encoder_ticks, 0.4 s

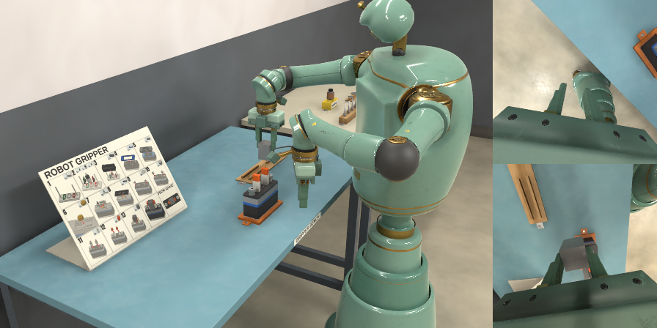R joints 80 34 -73 111 127 -129 64, 422 -133 194, 0 -2 -100, -83 55 -1, 40. L joints 94 60 -92 127 121 -106 -86, 377 243 185, 1 0 -100, -11 -99 0, 32. Torso joints 380. Base. Camera 644 1450 845, -9 -91 -41, -99 10 -2
2960,2438,1213,3316,3497,582,2779,40,3115,2727,1002,3488,3424,836,1072,32,380,0,0,2048

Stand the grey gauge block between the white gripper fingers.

3004,2272,1190,3167,3490,587,2823,29,3114,2727,1002,3487,3422,838,1071,32,380,0,0,2048
